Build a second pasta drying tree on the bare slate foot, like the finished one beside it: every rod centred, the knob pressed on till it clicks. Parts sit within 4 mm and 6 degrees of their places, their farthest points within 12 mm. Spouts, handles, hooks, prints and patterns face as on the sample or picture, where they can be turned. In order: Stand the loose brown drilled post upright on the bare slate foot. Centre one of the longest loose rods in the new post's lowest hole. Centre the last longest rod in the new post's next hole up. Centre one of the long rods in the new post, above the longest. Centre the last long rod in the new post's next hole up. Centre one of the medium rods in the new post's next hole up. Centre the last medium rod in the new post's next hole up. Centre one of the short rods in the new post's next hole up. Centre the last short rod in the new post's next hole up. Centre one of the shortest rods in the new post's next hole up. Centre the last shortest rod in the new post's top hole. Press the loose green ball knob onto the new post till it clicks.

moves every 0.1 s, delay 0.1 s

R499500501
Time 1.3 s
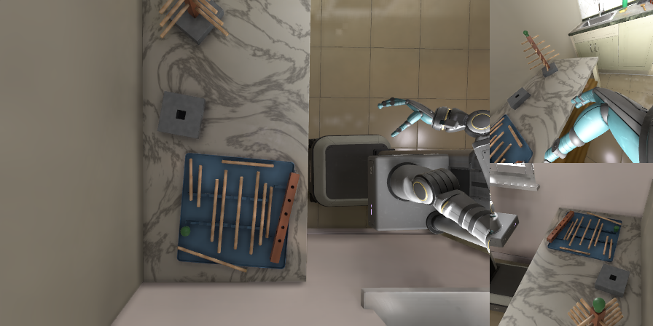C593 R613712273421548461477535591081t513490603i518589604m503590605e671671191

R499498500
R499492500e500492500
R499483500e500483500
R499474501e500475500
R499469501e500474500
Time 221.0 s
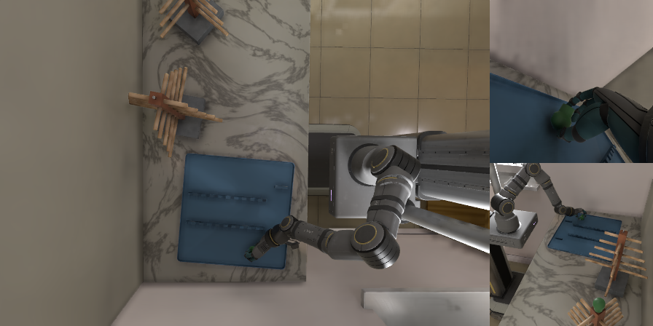C593 R515770156469591474430459441028t511519606i523568606m503551600e583669194

hold
hold
R500493501
R500485500
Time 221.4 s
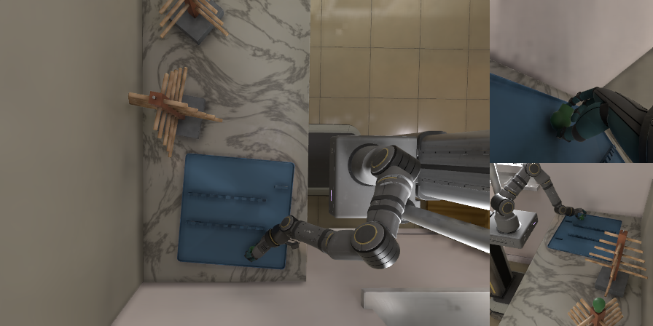C593 R515770156469591474430459441028t511519606i523568606m503551600e583669194

R500476500
R500470501
R500468501
R500471501
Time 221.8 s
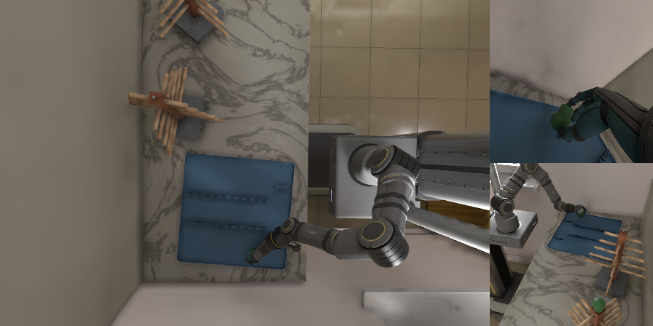C593 R516762156469591474430459441028t511519606i523568606m503550600e585664197

R500481501e508488507
R500490501
hold
R499499501
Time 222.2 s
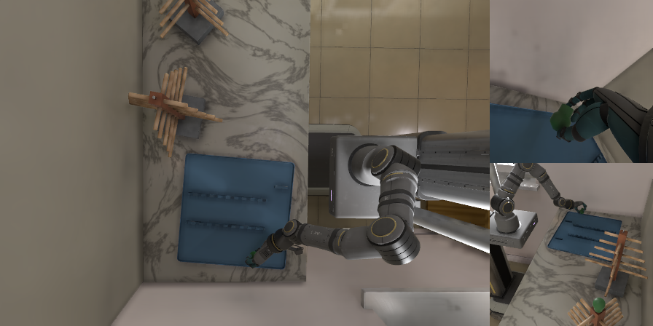C593 R516756156469591474430459441028t511519606i523568606m503550600e588658200

hold
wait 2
B500496500
B500484500
B500468500
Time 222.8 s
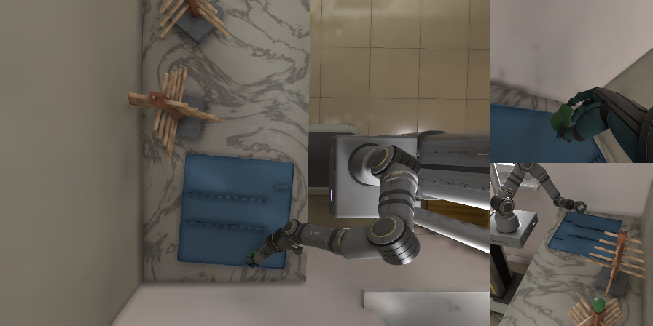C593 R516756157469591474430460441028t511519606i523568606m503550600e588658200

B500455500
B500448500
B500448500
B499455500
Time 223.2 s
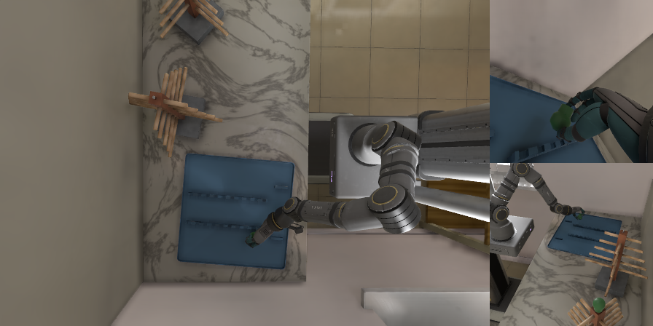C593 R516755177469591474430459441028t511519606i523568606m503550600e588658218

B499468500
B500484500
hold
hold
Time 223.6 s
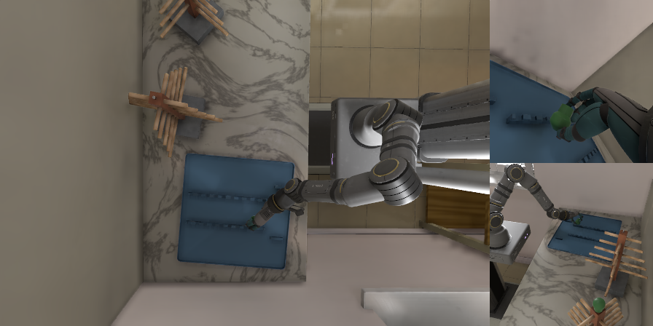C593 R516755189469591474430459441028t511519606i523568606m503550600e588658232

hold
hold
hold
hold
